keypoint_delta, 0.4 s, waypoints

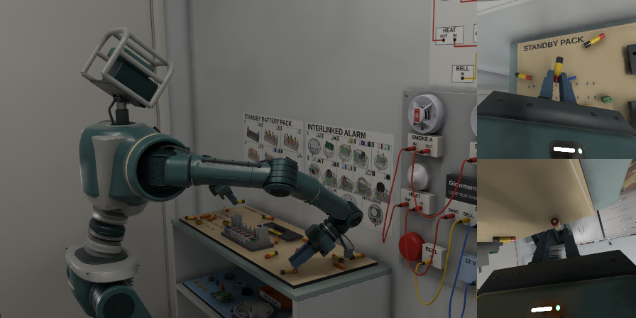R 142 598 1518, -77 63 -9, 12 0 -99, 25. L -36 561 2076, 48 77 43, 26 34 -90, 13. Base. Camera 646, -1 19 98, 100 3 0

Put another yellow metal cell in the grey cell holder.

R500500500500500500500500500 L480476414485494532513490501 B500500500
